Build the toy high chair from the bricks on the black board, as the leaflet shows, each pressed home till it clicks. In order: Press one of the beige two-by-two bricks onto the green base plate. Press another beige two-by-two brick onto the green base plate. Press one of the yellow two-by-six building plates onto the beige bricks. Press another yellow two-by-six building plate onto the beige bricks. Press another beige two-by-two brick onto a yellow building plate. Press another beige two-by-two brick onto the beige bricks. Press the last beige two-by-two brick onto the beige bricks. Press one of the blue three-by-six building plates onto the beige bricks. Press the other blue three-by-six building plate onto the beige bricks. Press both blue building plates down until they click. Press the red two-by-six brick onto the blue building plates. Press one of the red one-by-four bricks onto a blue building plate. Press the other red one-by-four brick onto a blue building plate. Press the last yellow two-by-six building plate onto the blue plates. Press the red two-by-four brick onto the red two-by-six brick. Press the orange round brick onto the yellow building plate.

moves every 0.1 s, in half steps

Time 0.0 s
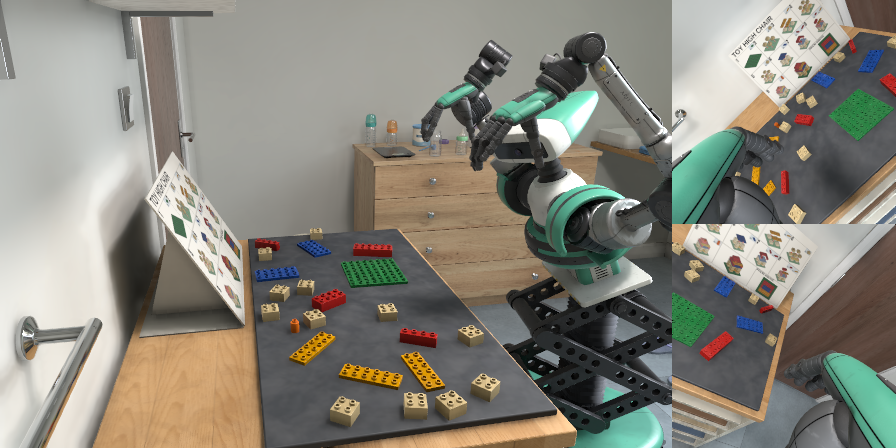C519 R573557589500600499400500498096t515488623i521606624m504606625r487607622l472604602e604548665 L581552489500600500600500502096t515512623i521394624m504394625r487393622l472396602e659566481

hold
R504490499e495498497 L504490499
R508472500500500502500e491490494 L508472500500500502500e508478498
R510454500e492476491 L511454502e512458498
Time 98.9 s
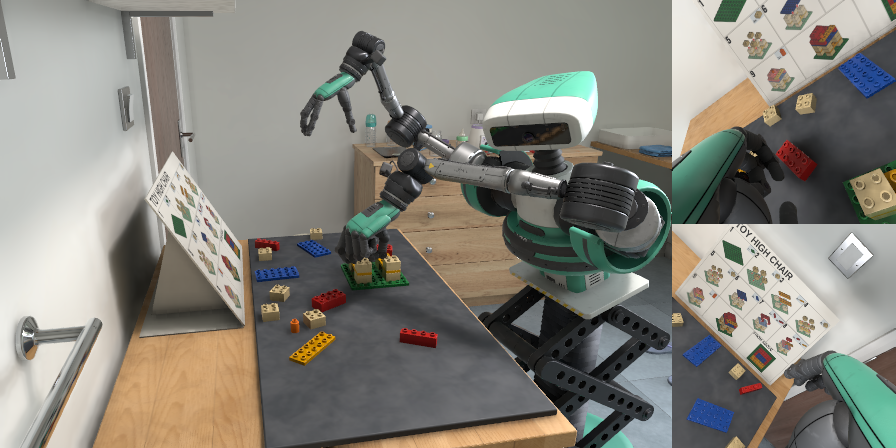C519 R497551576500600500406500465096t515488623i521606624m504606625r487607622l472604602e552559639 L513605493501600500593499536012t517472607i518435608m507456573r490460563l479461558e603557448

L430496408498478502500r500500502e482510510
L435500413498480502500r500500502l500500501e478512513
L449506431498484500500
L464510452498488500500
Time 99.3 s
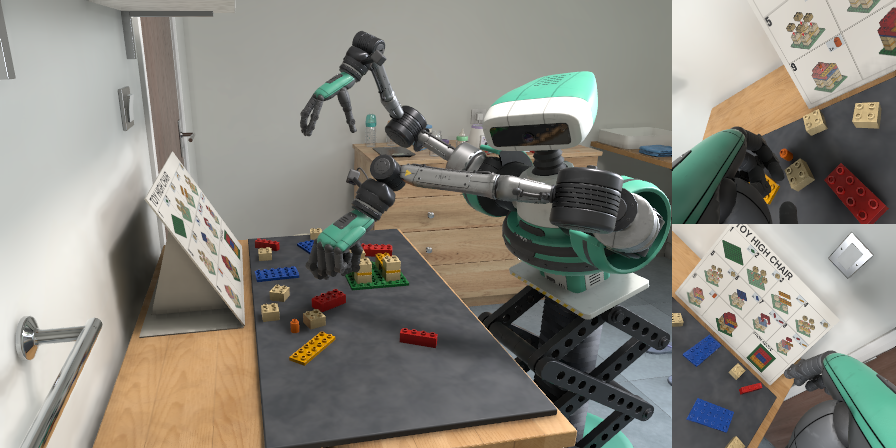C519 R497551576500600500406500465096t515488623i521606624m504606625r487607622l472604602e551559639 L501605476501600500587499549012t517472607i518435608m507456574r490460565l479461559e599560450

L481506477500494502500m500500501
hold
hold
hold
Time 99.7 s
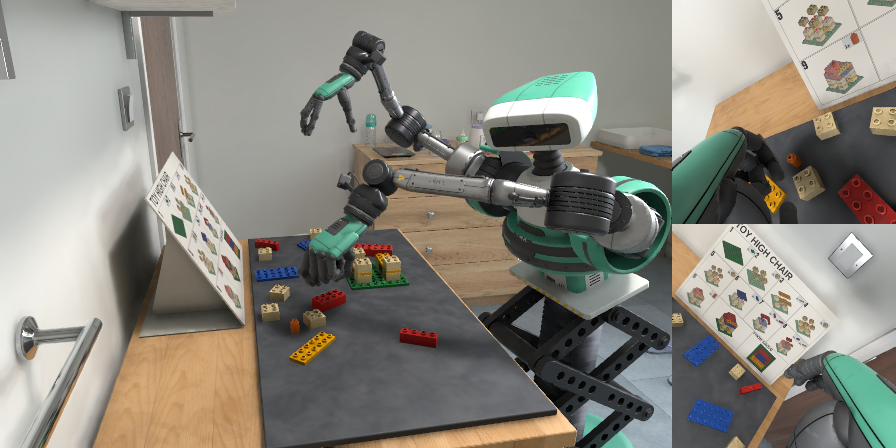C519 R498551576500600500406500465096t515488623i521606624m504606625r487607622l472604602e551559639 L498606473500600500586500551012t517472607i518435608m507456574r490460566l479461559e598561451

B500500499
B500500492
B499500480
B498500464
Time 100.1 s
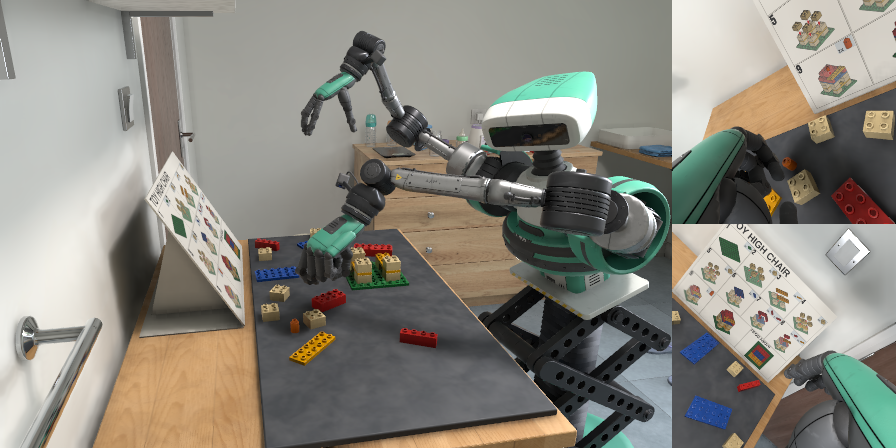C519 R498551580500600500406500467096t515488623i521606624m504606625r487607622l472604602e553559642 L496606476500600500587500549012t517472607i518435608m507456575r490460566l479461559e596561452

B497500450
B497500438
B496500430
B496500424
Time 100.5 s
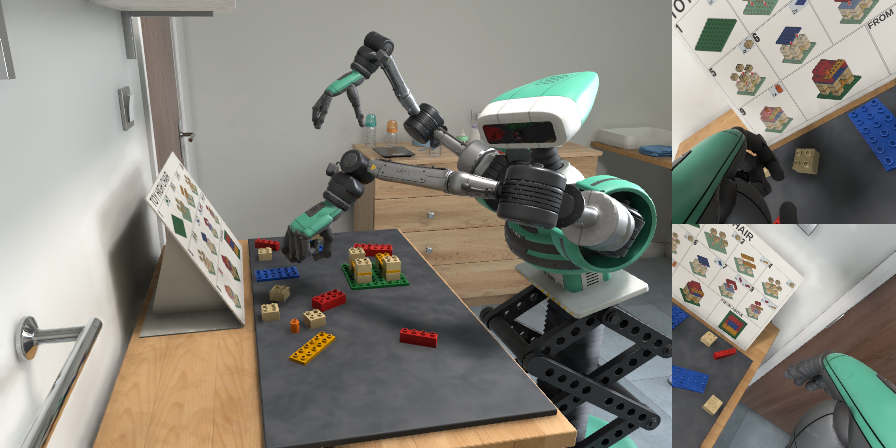C519 R505551605500600500401500483096t515488623i521606624m504606625r487607622l472604602e570559657 L486606503500600500594500534012t517472607i518435608m507456575r490460566l479461559e580561463

B496500423
B496500424
B496500429
B496500437
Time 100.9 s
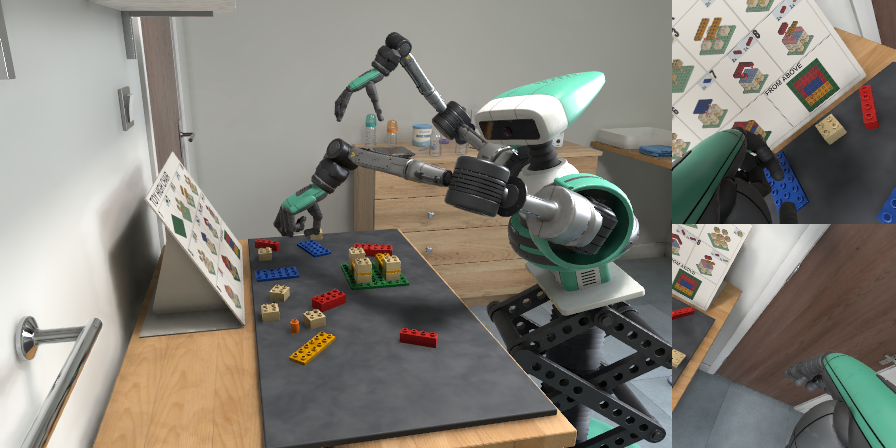C519 R520551635500600500400500504096t515488623i521606624m504606625r487607622l472604602e594559672 L479606540500600500599500513012t517472607i518435608m507456575r490460566l479461559e563561480

B497500449
B498500463
B499500477
hold
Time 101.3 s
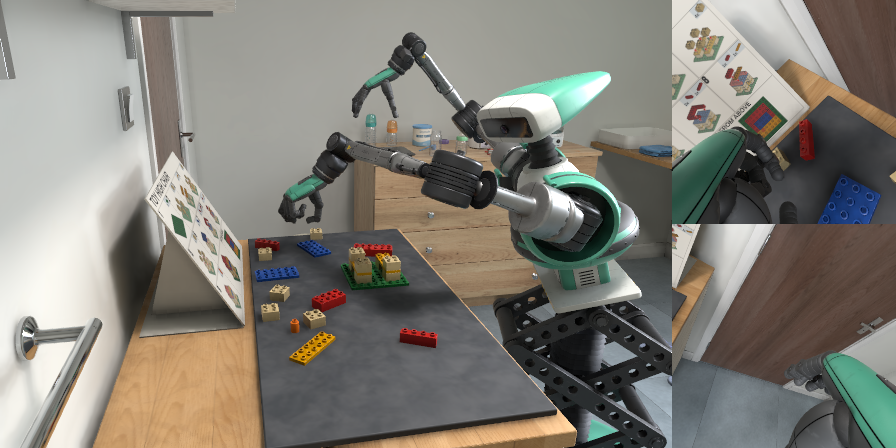C519 R530551650500600500401500516096t515488623i521606624m504606625r487607622l472604602e608559678 L480606560500600500600500502012t517472607i518435608m507456575r490460566l479461559e555561491

hold
hold
hold
hold
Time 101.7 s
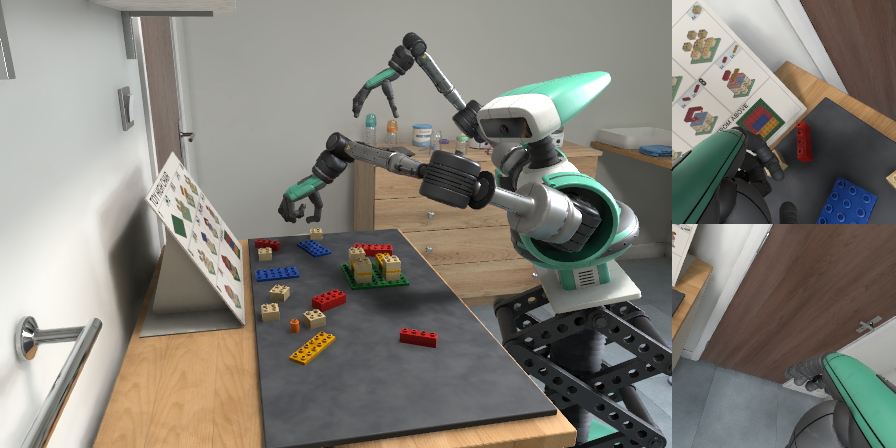C519 R530551650500600500401500516096t515488623i521606624m504606625r487607622l472604602e609559678 L479606560500600500600500501012t517472607i518435608m507456575r490460566l479461559e555561491

L487494495500496500500
L468492484500494500500
L446506475500490500500
L430528468500486500500
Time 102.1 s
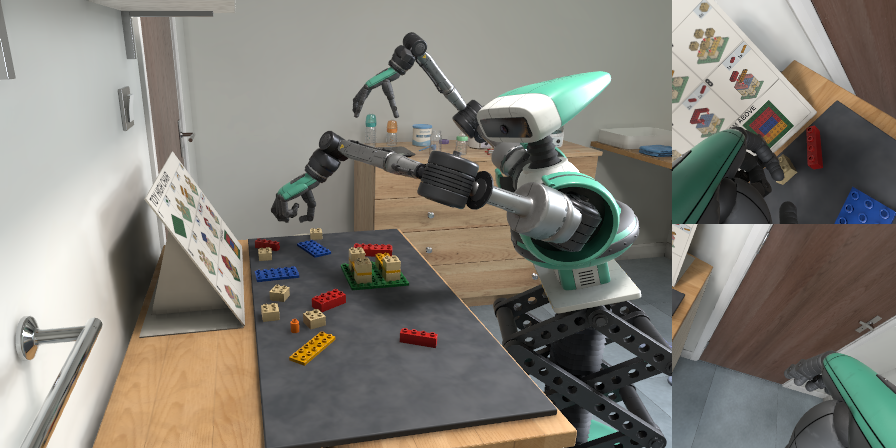C519 R531551650500600500401500516096t515488623i521606624m504606625r487607622l472604602e609559678 L474606558500600500600500505012t517472607i518435608m507456575r490460566l479461559e554562493

L425544463500482500500
L430544466498484502500
L448538476498488502500
L468530484
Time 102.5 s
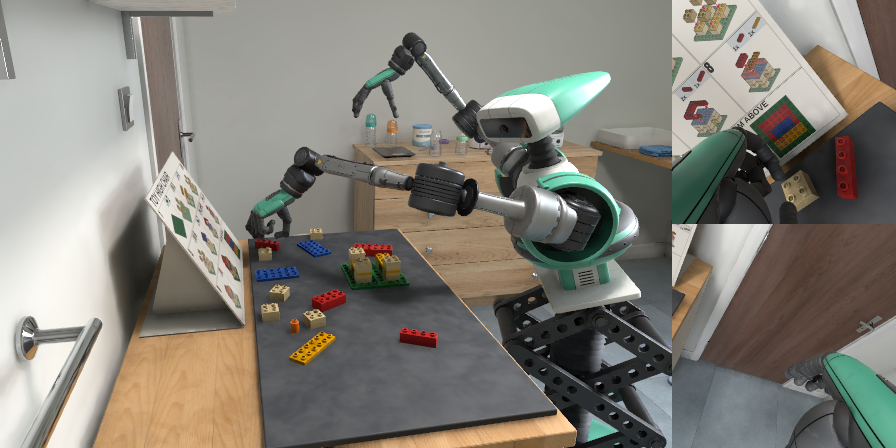C519 R530551650500600500401500516096t515488623i521606624m504606625r487607622l472604602e609559678 L460615551501600500599499516012t517472607i518435608m507456575r490460566l479461559e550569501

L484518493500496502500
hold
hold
L502498500
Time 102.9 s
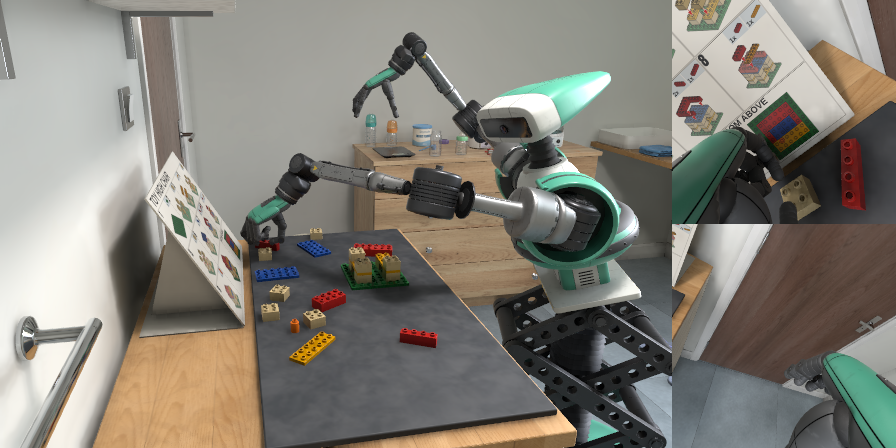C519 R530551650500600500401500516096t515488623i521606624m504606625r487607622l472604602e609559678 L458617550500600500598500518012t517472607i518435608m507456575r490460566l479461559e550571502

L502500500
L502506500
L502512502e500498500
L500516502e502500500
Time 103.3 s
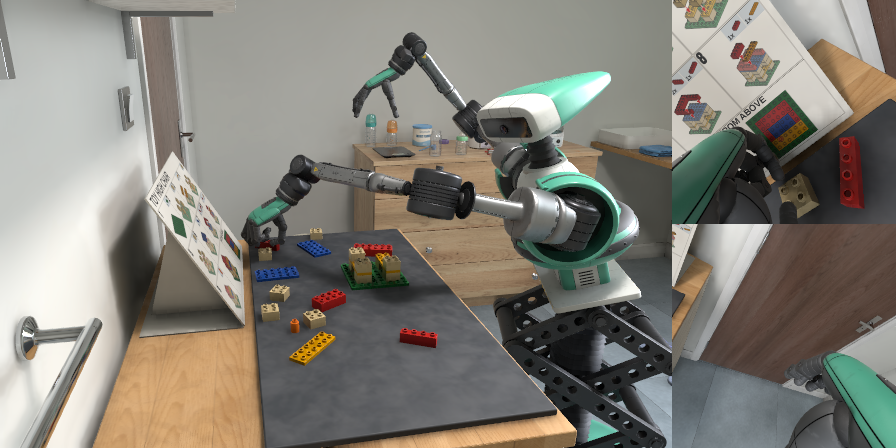C519 R530551650500600500401500516096t515488623i521606624m504606625r487607622l472604602e609559678 L458618550500600500598500518012t517472607i518435608m507456575r490460566l479461559e550571501

L500516500e502502498
L500512500
L502510500
hold
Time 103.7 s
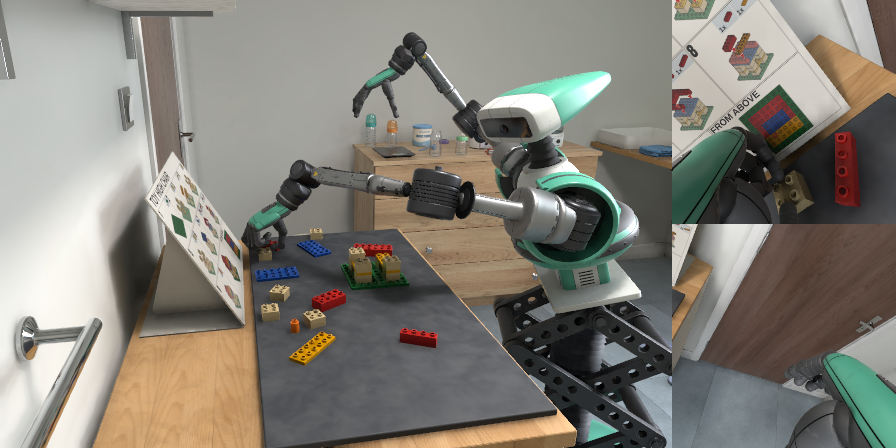C519 R530551650500600500401500516096t515488623i521606624m504606625r487607622l472604602e609559678 L458621550500600500598500518012t517472607i518435608m507456575r490460566l479461559e550571501

hold
hold
Lt500495499i500505500
hold
Lt500496500i500505500
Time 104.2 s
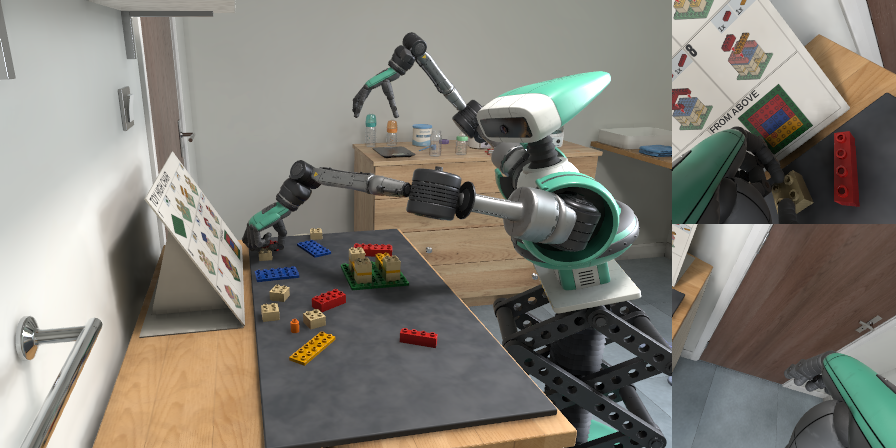C519 R530551650500600500401500516096t515488623i521606624m504606625r487607622l472604602e609559678 L458621550500600500598500518008t517469606i518437608m507456575r490460566l479461559e550571501

Lt500501500i500501500
Lt501497498i501504498m500500498r500500499l500499499
Lt501492496i501508496m500500497r500500497l501500497
Lt501489495i502511494m500500497l501500497
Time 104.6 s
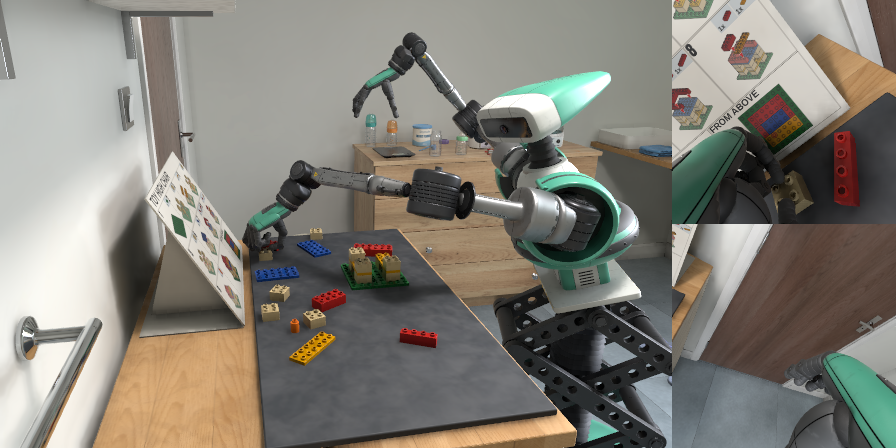C519 R530551650500600500401500516096t515488623i521606624m504606625r487607622l472604602e609559678 L458621550500600500598500518007t517469606i518437608m507456572r490460564l479461558e550571501

Li502511495m500500497r500500497l501500497
L502496500t501489495i502512494m500500497r500500497l501500497
L506486499500504500500m500500497
L519474494500512500500m500500497r500500497l500500498
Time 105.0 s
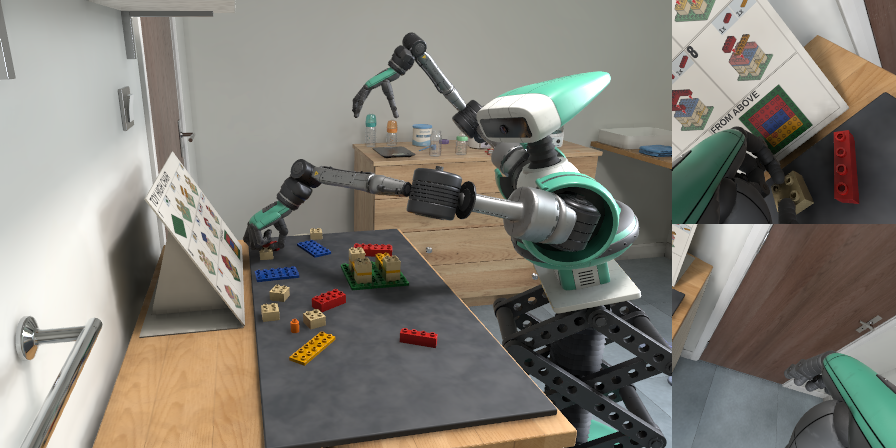C519 R530551650500600500401500516096t515488623i521606624m504606625r487607622l472604602e609559678 L459620550500600500599500516007t517469607i518438608m507456568r491460560l480461554e550571501

L538462488500524500500
L564458483500538500500t501488494m500500497r499499497l500499498
L587456478502554500500e540478387
L601458473502564500500m500500497
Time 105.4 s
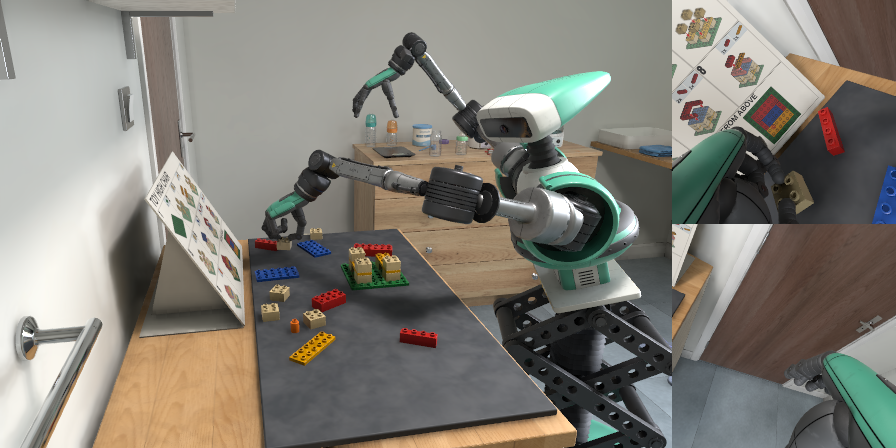C519 R530551650500600500401500516096t515488623i521606624m504606625r487607622l472604602e609559678 L472612546500600500599500486007t517469607i518438608m507456565r490460557l479460552e555567484

L606460472502568500500r500499499l500499499
L607468474500568498500
L607470474500568498500m500499499r500499499
L607472474502568498500e556518427
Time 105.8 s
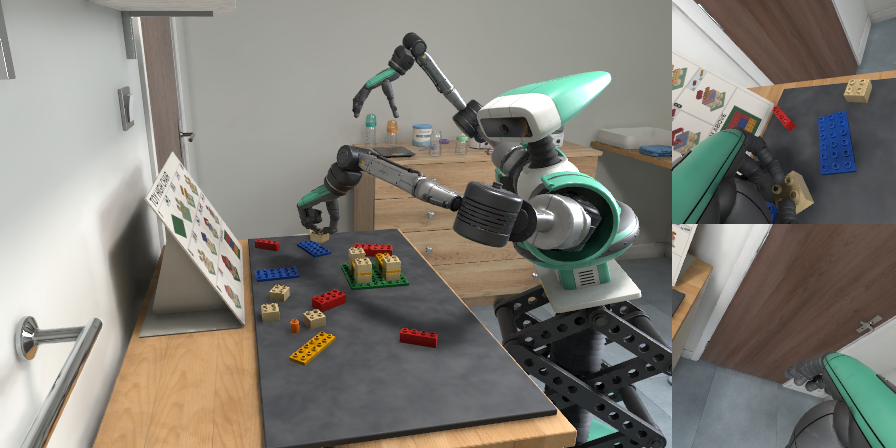C519 R530551650500600500401500516096t515488623i521606624m504606625r487607622l472604602e609559678 L494605541499600500582501442007t517469607i518438608m507455563r490459557l479459551e566569464

L606476472502568498500e554520436
L606482472502568498500r500498499l500499499e550522447
L606486472500568498500
L603500474500566498500
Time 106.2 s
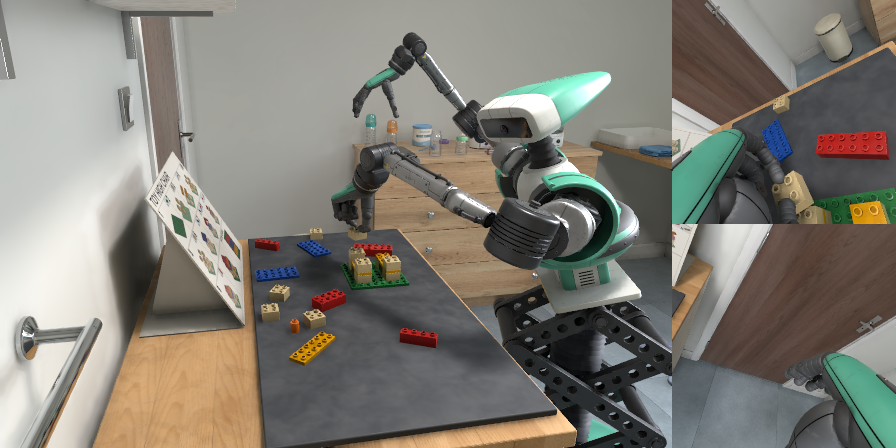C519 R530551650500600500401500516096t515488623i521606624m504606625r487607622l472604602e609559678 L516602535499600500546500411008t517469607i518438608m507455563r490457556l478458551e577573452

L597516476502562498500
L576532480501548496500
L543540489499528496500
L516534497500512498500
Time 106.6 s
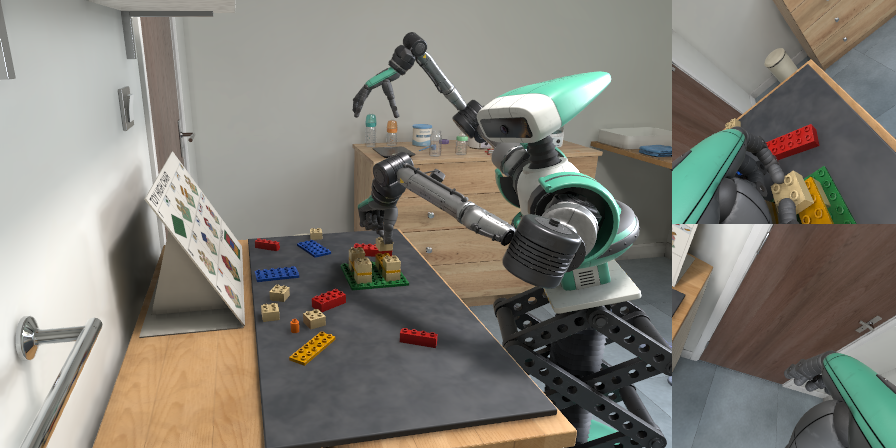C519 R531551650500600500401500516096t515488623i521606624m504606625r487607622l472604602e609559678 L528609532500600500520500402008t517469607i518438608m507455563r490457556l478458551e583579446

hold
hold
hold
hold
L499502504498502498500
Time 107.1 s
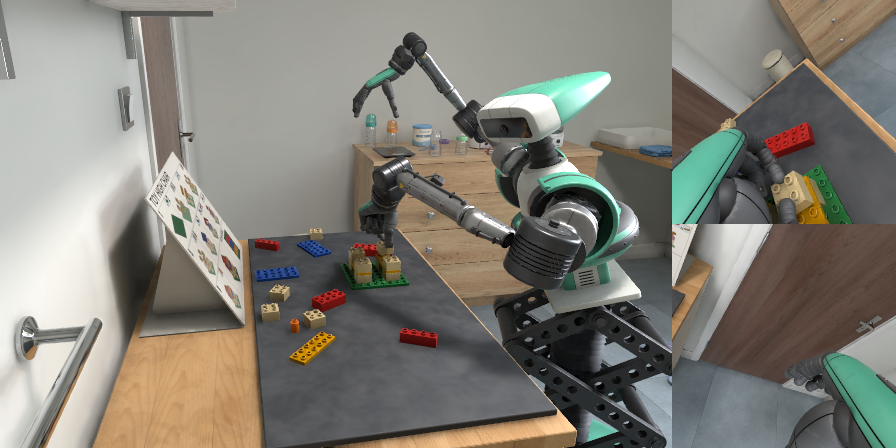C519 R530551650500600500401500516096t515488623i521606624m504606625r487607622l472604602e609559678 L529610532500600500519500402008t517469607i518438608m507455563r490457556l478458551e583579446

L500506508495504497500
L500508508
L499506504
L500504500
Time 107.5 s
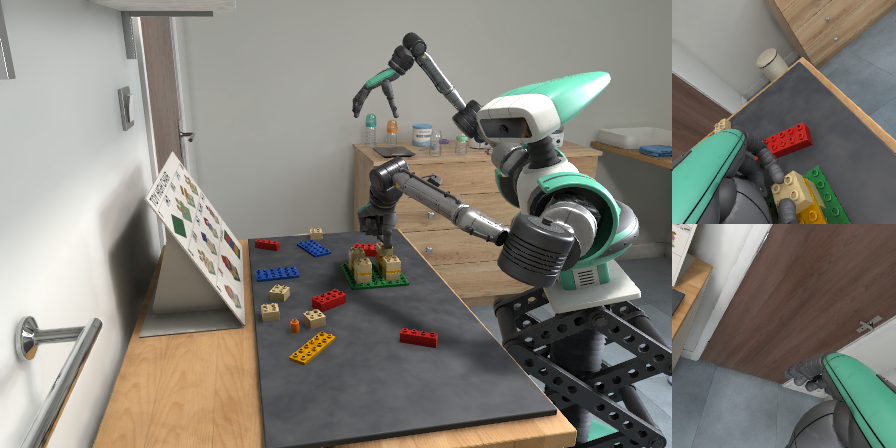C519 R530551650500600500401500516096t515488623i521606624m504606625r487607622l472604602e609559678 L528611533502600498517498401008t517469607i518438608m507455563r490457556l478458551e581579447

hold
L500504500
L500506500
L500516500496500499500
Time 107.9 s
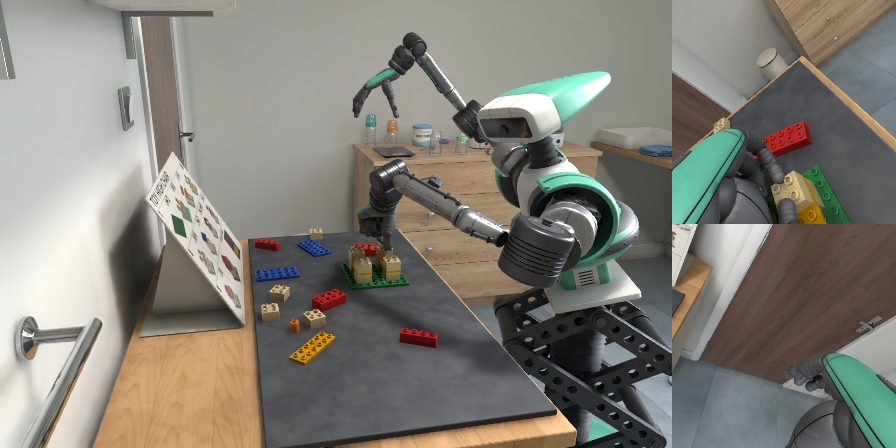C519 R530551650500600500401500516096t515488623i521606624m504606625r487607622l472604602e609559678 L528612533502600498517498401008t517469607i518438608m507455563r490457556l478458551e581579447

L500524500492500500500
L500532500489500498500e491494506
L502536500
L502536498508502498500
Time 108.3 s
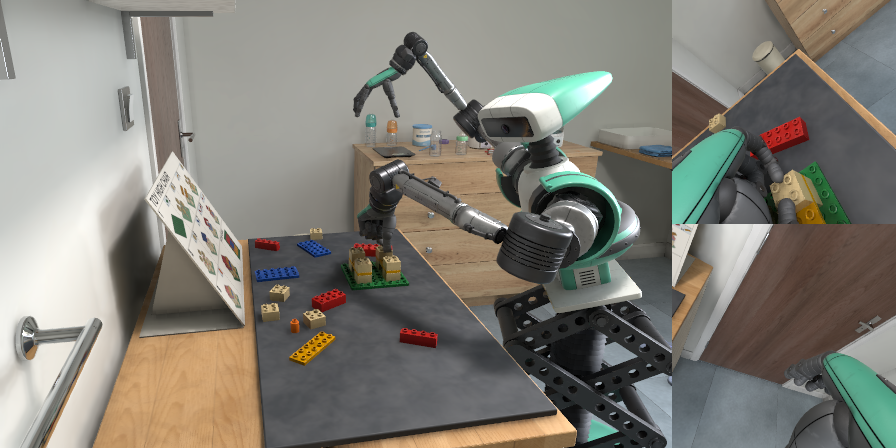C519 R531550650500600500401500516096t515488623i521606624m504606625r487607622l472604602e609559678 L528614533501600494518494402008t517469606i518437606m507455563r490457556l478458551e580578448

L501536496521502502500
L502534498508500500500
L500530500491500496500
L500516502
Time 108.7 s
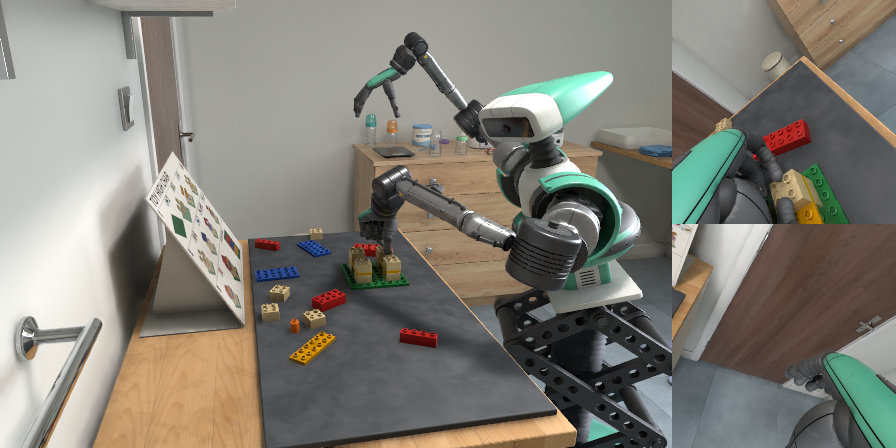C519 R531551650500600500401500516096t515488623i521606624m504606625r487607622l472604602e609559678 L528614533500600500517500402008t517469604i518436605m507455563r490457556l478458551e583580446

L500502502
L502500500
L502500500
hold
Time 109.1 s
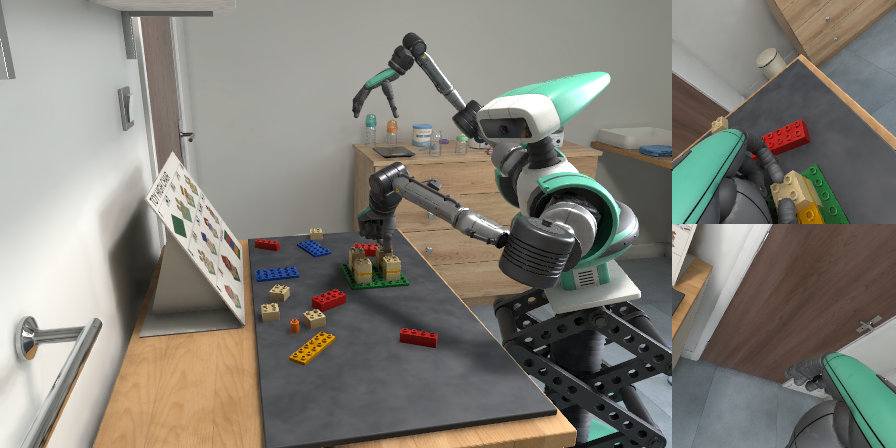C519 R530551650500600500401500516096t515488623i521606624m504606625r487607622l472604602e609559678 L528613533502600498517498401008t517469606i518438607m507455563r490457556l478458551e582580447

hold
Lt501491496i502509496
L502498500t500497499i500503499
L502490500t500501500i500499500
L500482498t500502500
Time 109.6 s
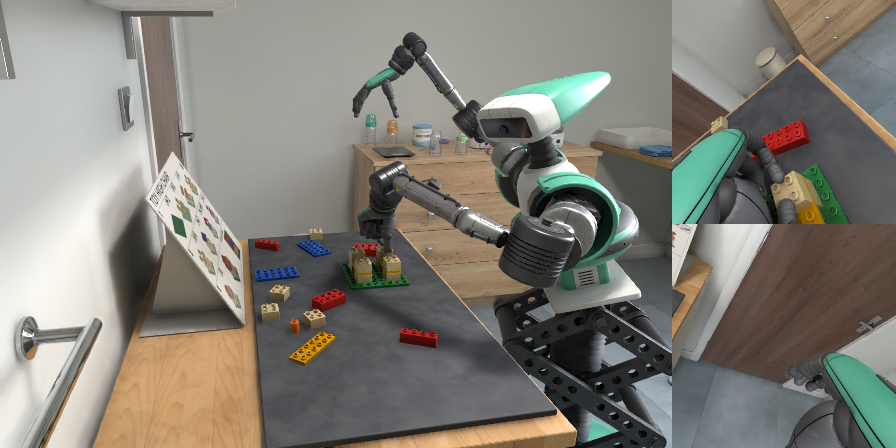C519 R530551650500600500401500516096t515488623i521606624m504606625r487607622l472604602e609559678 L528613533502600498517498401008t517470607i518438607m507455563r490457556l478458551e582579447

L494472489t500503500i500498500
L484472475500496502500t500502500i500497500m500501503r500502502l500501502
L467480441500490502500m500501507r500501504l500501503
L449490411502486502500m500502507r500503504l501502506
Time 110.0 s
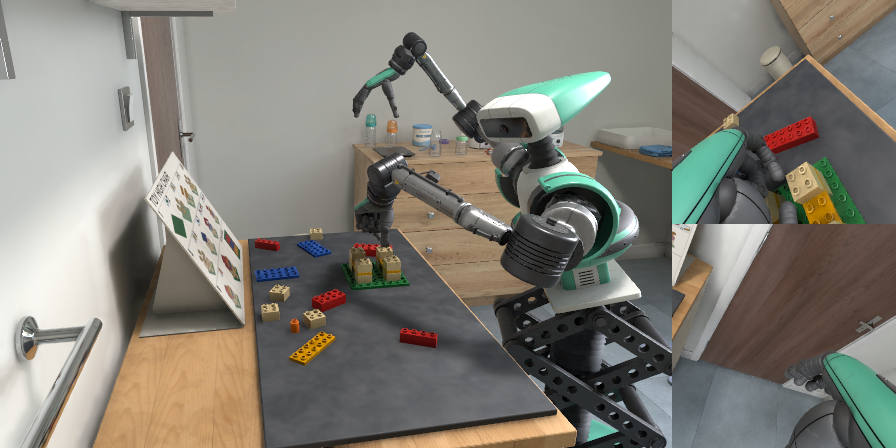C519 R530551650500600500401500516096t515488623i521606624m504606625r487607622l472604602e609559678 L525608528501600498520498402012t517472607i518435607m507456566r490458558l478459552e583579446

L438502390502484500500m500500506r500501506l500501503e525510483
L435508383500482500500m500500504r500501503e522506487
L435512383498482500500m500499503r500500502l500500502e514504491
L433516383498482502500r500500502
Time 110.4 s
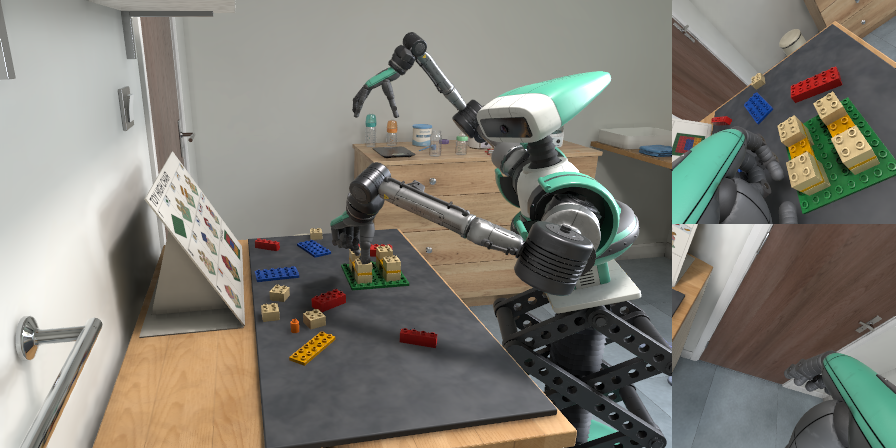C519 R530551650500600500401500516096t515488623i521606624m504606625r487607622l472604602e609559678 L512609505501600500532499405012t517472607i518434607m507457573r490460562l478460556e587581443

L433520383498482502500
L435520383500482502500r500500502l500500502
L437522386500482502500r500500502
L442524398498484502500
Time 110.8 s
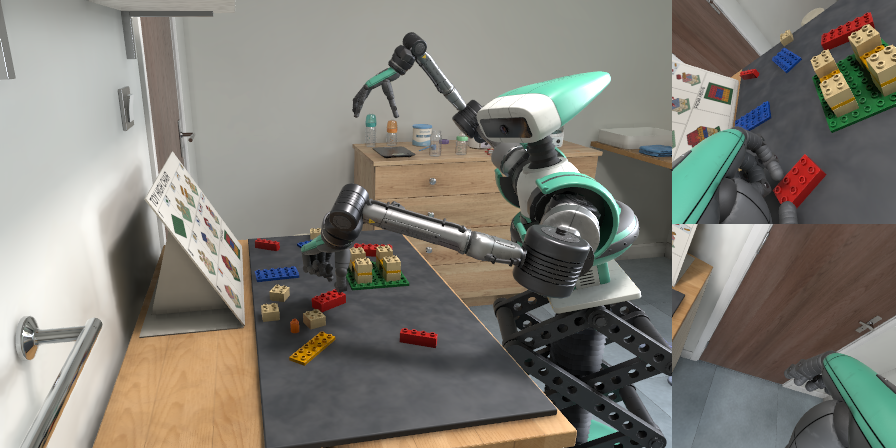C519 R530551650500600500401500516096t515488623i521606624m504606625r487607622l472604602e609559678 L499613481501600501543501410012t517472607i518434607m507456574r490460565l478460559e586582444

L455522423498488500500m500500501l501501501
L471518451498492500500
L485512477
L494504493498498502500
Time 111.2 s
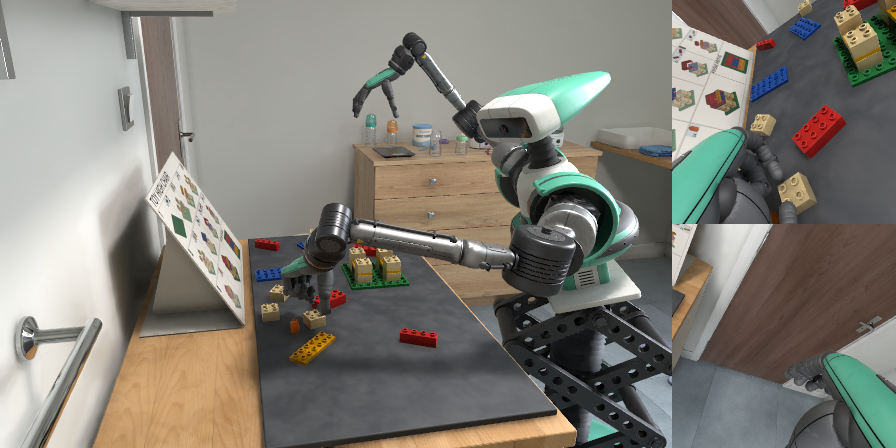C519 R530551650500600500401500516096t515488623i521606624m504606625r487607622l472604602e609559678 L492617469501600500549500413012t517472607i518434607m507456574r490460566l479461560e582583446

hold
hold
hold
hold
L499506504e500494500
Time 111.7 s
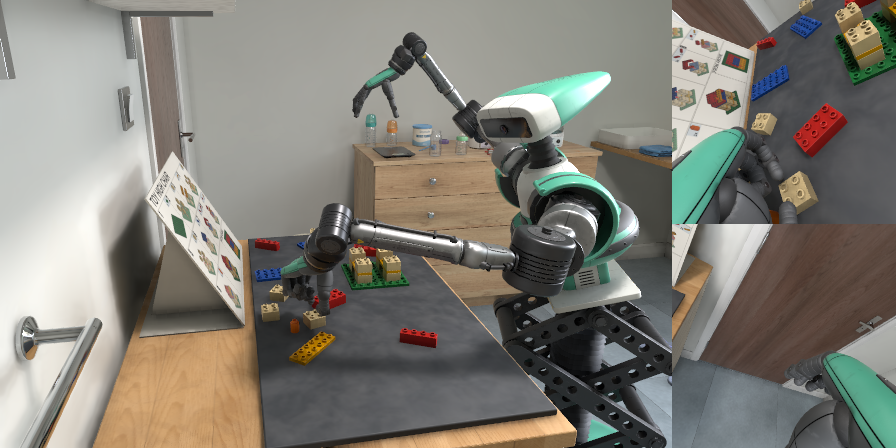C519 R530551650500600500401500516096t515488623i521606624m504606625r487607622l472604602e609559678 L492617469500600500549500413012t517472607i518434607m507456574r490460566l479461560e583583446

L497514507500502500500
L497518507
L498518502
L500512500
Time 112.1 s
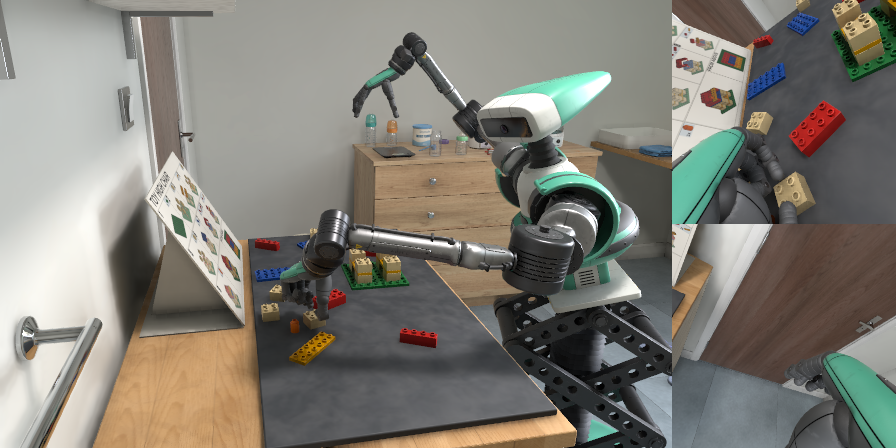C519 R530551650500600500401500516096t515488623i521606624m504606625r487607622l472604602e609559678 L491620470500600500548500412012t517472607i518434607m507456574r490460566l479461560e582582446

L500508500
hold
hold
hold
Lt500495500i500504501
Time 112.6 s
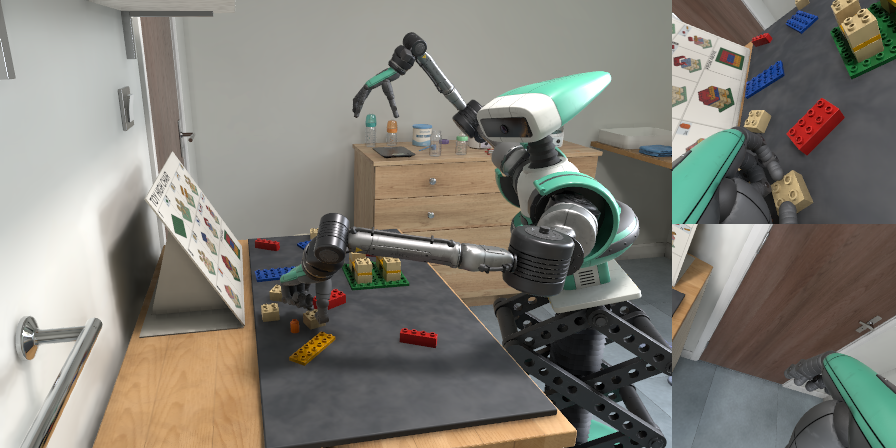C519 R530551650500600500401500516096t515488623i521606624m504606625r487607622l472604602e609559678 L491621470500600500548500413012t517472606i518434607m507456574r490460566l479461560e582583446

hold
Li500504501
Lt500502499
Lt501498498i501504498m500500499r500500499l500500499
Lt501493496i501508496m500500497r500500497l500500497
